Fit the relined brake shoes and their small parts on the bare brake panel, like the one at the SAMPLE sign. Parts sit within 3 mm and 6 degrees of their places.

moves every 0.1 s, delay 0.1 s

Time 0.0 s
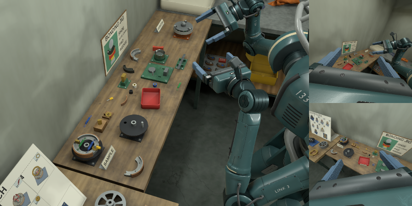C544 R550666522414550488473476593110e619705557 L548647450461507592592498539110e565710364

hold
B504498497
B513494489
B526488477
B538482466
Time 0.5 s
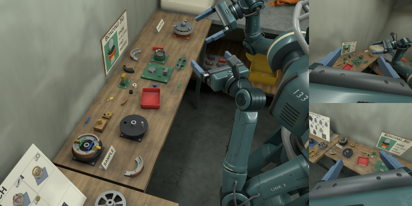C544 R549666525414549490475476594110e619705558 L546647453463507593593498537110e563710366

B548477458
B554473453
B557472451
B556472451
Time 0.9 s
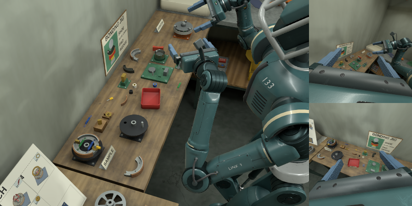C544 R541666547413550501487476596110e615705570 L529647476475507597597498525110e537710385

B552475455
B544478461
B534483469
B522489480
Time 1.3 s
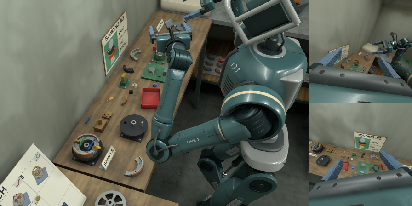C544 R535666570414550511499476597110e612705584 L515648501488507599599498513110e510710411

hold
hold
hold
hold
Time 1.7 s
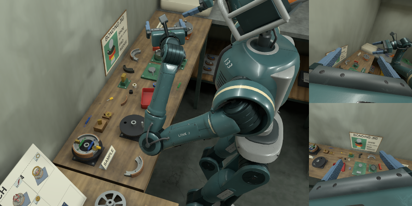C544 R535666574414550513501476597110e612705588 L513647506490507599599498510110e504710419

hold
hold
hold
R492507490499498499460
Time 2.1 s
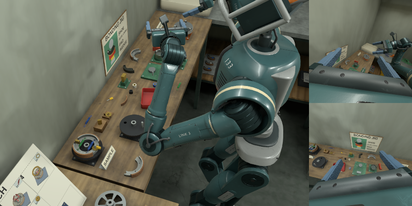C544 R535666574414550513501476597110e612705588 L513647506490507599599498510110e504710418

R483514480498496497460
R474520470497494496460
R470524465496492496460
R468526462496492495460
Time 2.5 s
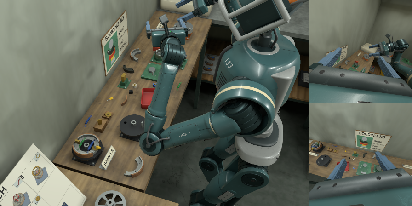C544 R527672565416554506494479598083e612702589 L513647506490507599599498510110e504710418

R468526462496492495460e482483509
R468526462496492495460e469495503
R467526462496491495468e458509496
R467526461496491495500
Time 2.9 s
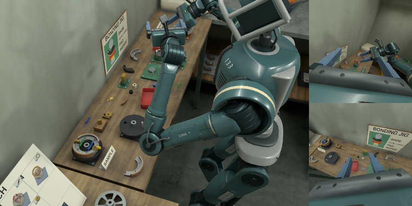C544 R514684549420560494482486597047e604697592 L513647506490507599599498510110e504710418

R467526461497491494500
R467526461497491494500
R467526461497492494500
R468526462497492495500
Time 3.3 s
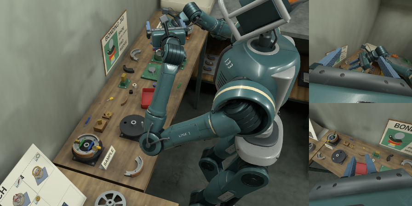C544 R500695533427566481468492595028e584704586 L513647506490507599599498510110e504710418

R469526462498492495500
R469527463498492494500
R469527464498492495500
R468528465498495497500
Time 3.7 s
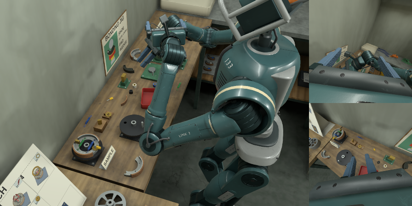C544 R487706517436571471457498590028e569709576 L513647506490507599599498510110e504710418

R467528465499498499500
R467529465
R468530467
R469532468
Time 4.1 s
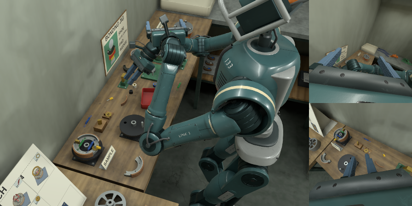C544 R473718503439572468454500589028e559713564 L513647506490507599599498510110e504710418

R470533469
R472536471
R475538474
R483534482
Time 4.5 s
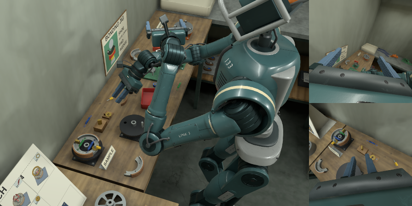C544 R461733490439572468454500589028e552717552 L513647506490507599599498510110e504710418

R490525491
R496515497
R499507500
hold
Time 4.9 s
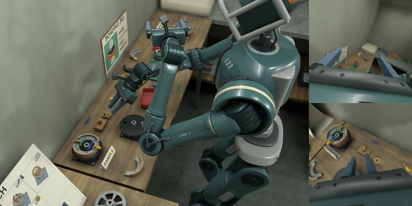C544 R457742486438572468454500589028e551719546 L513647506490507599599498510110e504710418

hold
R499500500
hold
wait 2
R490505498500503500500
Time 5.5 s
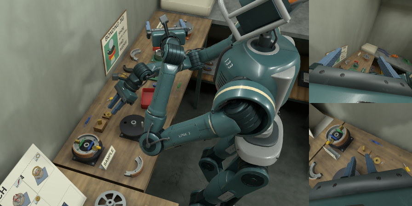C544 R457742486438572468455500589028e551719545 L513647506490507599599498510110e504710418

R480511496500507500500
R473515494500509500500
R472517494500509501500
R475519495500508501500
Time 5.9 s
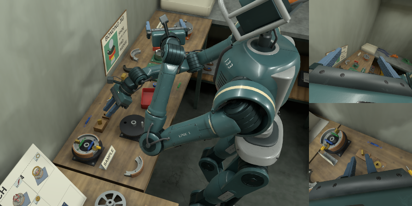C544 R450746484436572473462500592028e548718539 L513647506490507599599498510110e504710418

R481522496500506500500
R490519498500504500500e494496490
R497515500e497497499
R500508501
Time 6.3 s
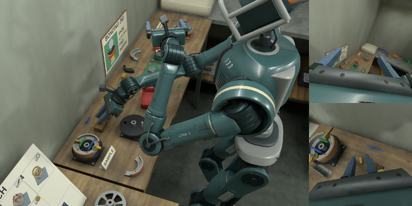C544 R442755482434572479470500595028e544716531 L513647506490507599599498510110e504710418

R500504501
hold
hold
hold
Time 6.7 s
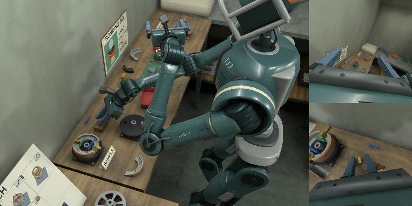C544 R442757483434572479471500596028e544716531 L513647506490507599599498510110e504710418

R500500500500500500472
hold
hold
hold
hold
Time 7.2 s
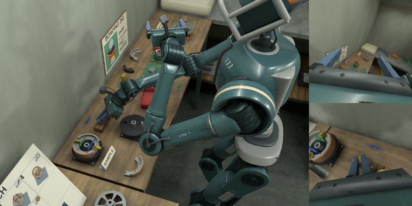C544 R442757483434572479471500596008e544716531 L513647506490507599599498510110e504710418

hold
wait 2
R500492500
R500484500
R500476500
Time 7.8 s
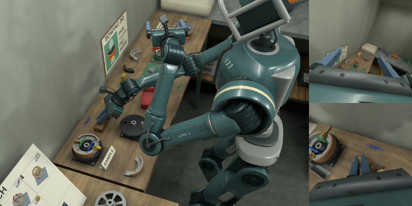C544 R442755483434572479471500596007e544716532 L513647506490507599599498510110e504710418

R501474499500502500500
R507475498500508500500e497495504
R513479496500514500500e497495503
R519486494500518500500e497496502
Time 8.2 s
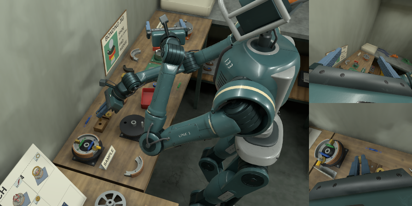C544 R444745482432572485478500598007e543714533 L513647506490507599599498510110e504710418

R523493493500519500500e495493502
R526498492500519500500e491486503
R526499492500519500500e488481501
R526501492500519499500e488482496
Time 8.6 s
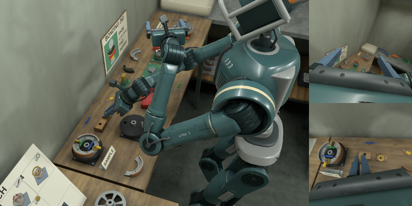C544 R454742479430571504505500600007e540710535 L513647506490507599599498510110e504710418

R525501493500518499500e491488491
R520500495500514500500e494493490
R515500496500510500500e496496492
R508500498500506500500e497496495
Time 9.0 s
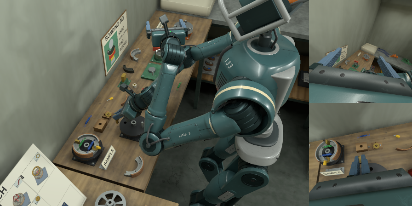C544 R463742476433571519527500596007e537705532 L513647506490507599599498510110e504710418

R503500498e497494498
R501500499e497494500
Re497493502
hold
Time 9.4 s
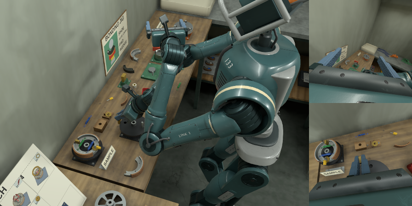C544 R465742476434571522531500595007e535703531 L513647506490507599599498510110e504710418

Re496493501
hold
hold
hold
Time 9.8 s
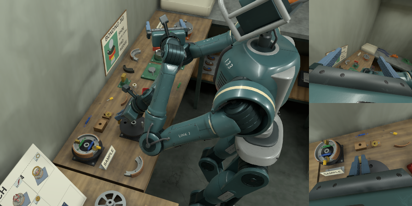C544 R465742476434571522531500595007e534701532 L513647506490507599599498510110e504710418

hold
R508503508500501500500e500496510
R515506514e501493518
R515508515499501499500e501493518
R510508510e501496511
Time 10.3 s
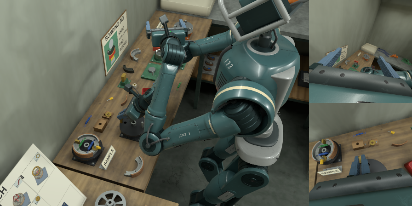C544 R468743479433571522532500595007e534699535 L513647506490507599599498510110e504710418

R505509504e500498504
R501509501e498496500
R500510500e498496498
R500510500e498496498
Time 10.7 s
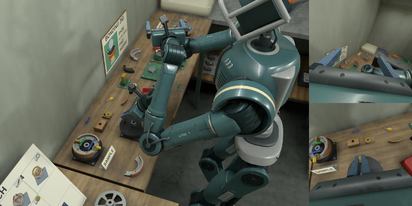C544 R470747481434572522532500595007e534698538 L513647506490507599599498510110e504710418

R500510500e498497497
R500509501e498497498
R500505500e499499499
R500502500e499499499
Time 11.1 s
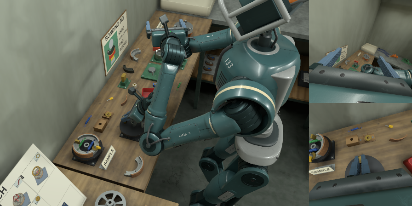C544 R470751481434572522532500595007e534696538 L513647506490507599599498510110e504710418

R500500500
hold
R500500500500500500529
hold
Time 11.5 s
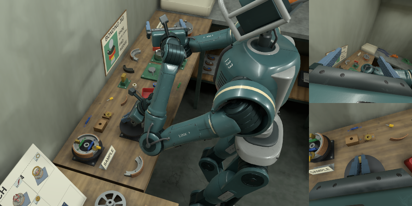C544 R470751481434572522532500595007e533696538 L513647506490507599599498510110e504710418

hold
hold
hold
hold
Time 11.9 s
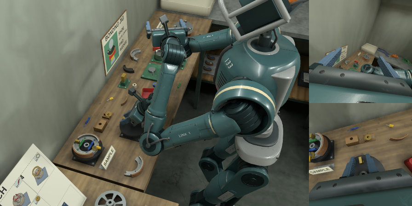C544 R470751481434572522532500595036e533696538 L513647506490507599599498510110e504710418

hold
hold
R500492500e496490500
R500483503500501500500e494480504
R500474515500503500500e496477513
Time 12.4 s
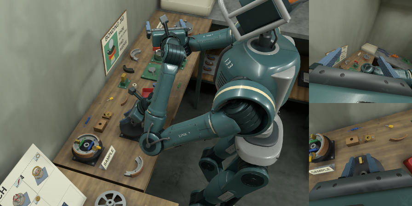C544 R470749481434572522532500595036e533695538 L513647506490507599599498510110e504710418

R501472531500506500500
R501477545500508499500
R501486553500509499500
R500492558500509499500
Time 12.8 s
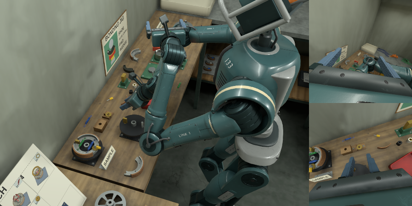C544 R471739495437573528540500592036e533687547 L513647506490507599599498510110e504710418

R501495559500509499500
R501496558500509499500
R501497558500510499500e519492531
R501499559500510499500e521493530
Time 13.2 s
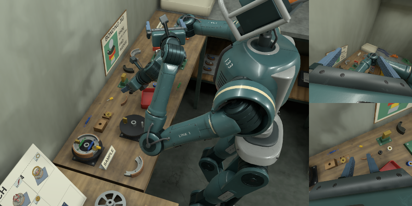C544 R471737520442573535552500585036e541684562 L513647506490507599599498510110e504710418

R502500558499509500500e522493528
R502500558499509500500
R501500558500509499500
R501502557500509499500
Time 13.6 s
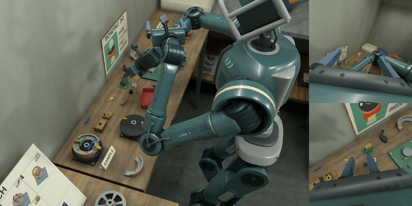C544 R471737544448574542563501578036e550681574 L513647506490507599599498510110e504710418

R501503558500509499500
R502504558499509500500
R502505558499509500500
R502508558500509499500e512499509
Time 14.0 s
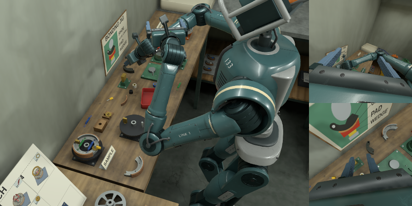C544 R472738569454575548573500569036e558681581 L513647506490507599599498510110e504710418

R501509557500509499500e508499506
R501512555500509500500e506501504
R502516555499509500500
R502522553499509500500
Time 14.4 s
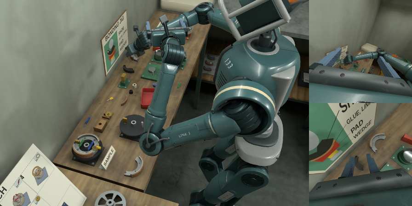C544 R472743593462576553581500559036e562681584 L513647506490507599599498510110e504710418

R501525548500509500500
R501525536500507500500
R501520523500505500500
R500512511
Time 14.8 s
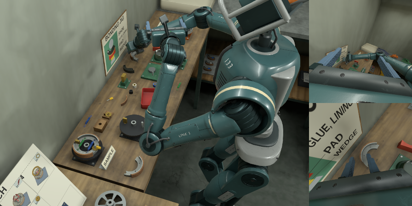C544 R473753611469577556587500549036e562685583 L513647506490507599599498510110e504710418

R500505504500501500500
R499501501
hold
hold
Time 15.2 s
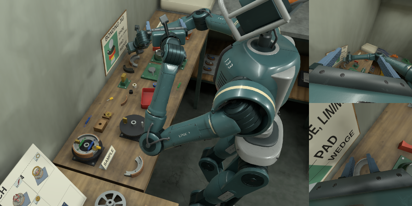C544 R473755613470577557588500547036e560687581 L513647506490507599599498510110e504710418

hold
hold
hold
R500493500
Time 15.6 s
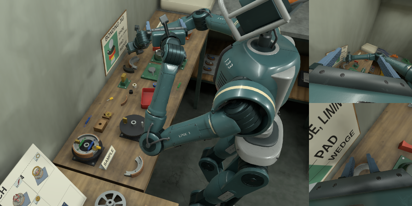C544 R473755613470577557588500547036e560687581 L513647506490507599599498510110e504710418

R501486500
R501482499
R505481498
R516478495
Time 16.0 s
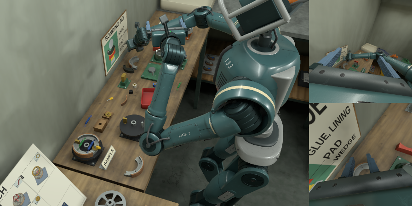C544 R473750612469577557588500547036e561685583 L513647506490507599599498510110e504710418

R529475491
R539479487e537484521
R545484485
R548487484
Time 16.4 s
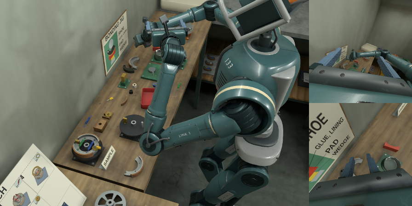C544 R486740608469576557588500548036e572679590 L513647506490507599599498510110e504710418

R547487485
R546487485
R545488485
R537491487
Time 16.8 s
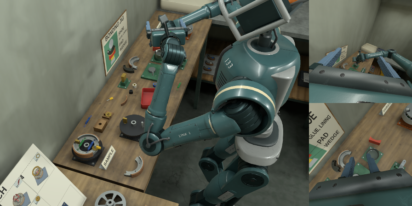C544 R505734602469576557588500548036e589676596 L513647506490507599599498510110e504710418

R527494491
R514497496
hold
hold
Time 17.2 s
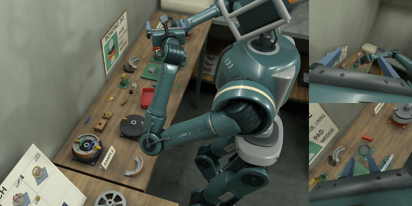C544 R515732599469576557588500548036e599674597 L513647506490507599599498510110e504710418

hold
B499499504
B499496515
B498492531
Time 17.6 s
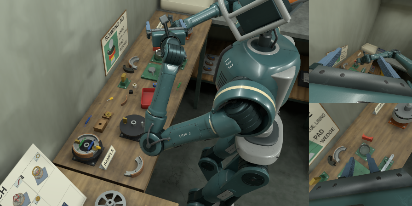C544 R514732599469576557588500548036e599674597 L513647505489507599599498511110e504710418

B497488547
B497485560
B497482568
B496481571
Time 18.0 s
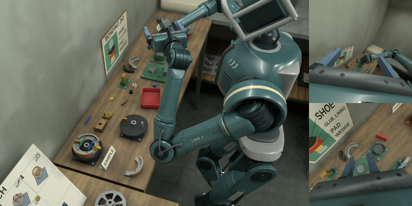C544 R497732590461576552580500560036e584674600 L510647497475507597597498525110e513710411

B496482569
R501500500 B497484564
B497486556
B498489542
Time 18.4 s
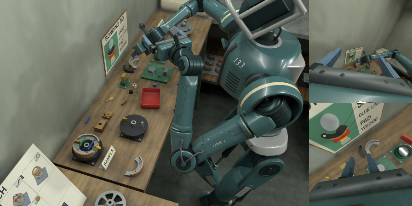C544 R478732574452576543566500575036e560674601 L508647486456507590590498544110e528710402

B499493525
hold
hold
hold
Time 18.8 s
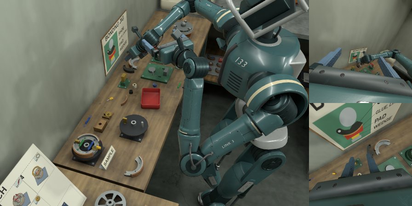C544 R472732568449576540562500579036e550674601 L508647482451507587587498549110e535710399

hold
hold
R500502504500495500504
R500505509500490499500
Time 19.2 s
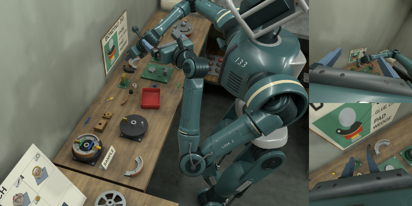C544 R472732568449576540561500579036e550674601 L508647482451507587587498549110e535710399

R501508514499486499500
R501509516499484499500
R501509517499482499500
R501509516499481499500
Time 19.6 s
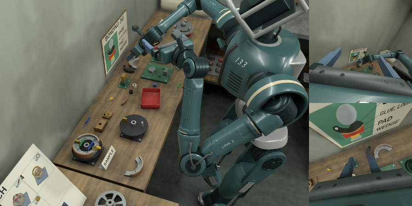C544 R472735574443577528543500590040e559673604 L508647482451507587587498549110e535710399

R502509516499481499500
R502509516499482499500
R502509516500482499500
R502509517500481499500
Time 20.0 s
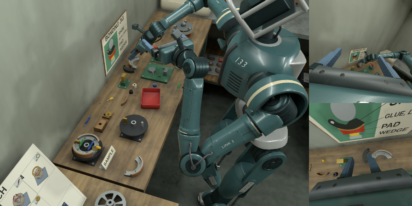C544 R473739581439579511517500598040e569671607 L508647482451507587587498549110e535710399

R502509517500481499500
R502509517500482499500
R502509517500481499500
R502509517500481499500
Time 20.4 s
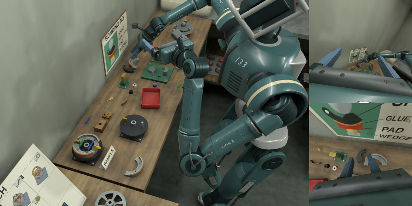C544 R474743588440580494491500600040e574670608 L508647482451507587587498549110e535710399

R503509517501481499500
R503510517501481499500
R503509517501481499500
R503509517501481499500
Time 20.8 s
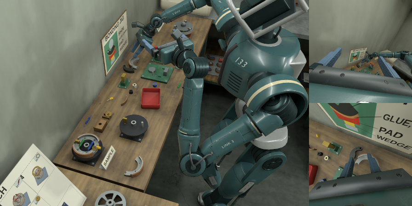C544 R475747596445581479465500594040e573670608 L508647482451507587587498549110e535710399

R504509516500481499500
R503509515500482499500
R502506513501485499500
R502504509501490500500
